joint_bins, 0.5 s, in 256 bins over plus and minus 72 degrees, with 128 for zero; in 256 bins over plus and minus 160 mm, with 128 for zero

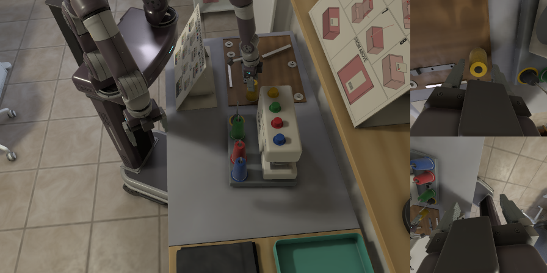R joints 33 -12 30 121 0 41 7, 275 -328 377, 0 0 -100, -64 -76 0, 94. L joints 6 43 41 84 -3 4 3, 448 228 104, 14 2 -99, 10 -100 0, 63. Torso joints 824. Base. Camera 696 -778 1226, -25 49 -83, 92 39 -5

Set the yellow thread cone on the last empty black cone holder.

128 128 128 128 128 128 128 255 128 132 130 124 126 127 130 170 128 128 128 128
